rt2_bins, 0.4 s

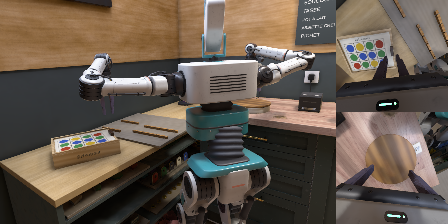R 338 -384 213, 0 0 -100, 0 100 0, 128. L 253 499 192, 0 0 -100, 24 -97 0, 30. Base. Camera -888 473 457, 94 -24 -25, -26 -97 -5

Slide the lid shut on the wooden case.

1 128 128 128 128 128 128 0 128 128 128 128 128 128 195 128 128 128
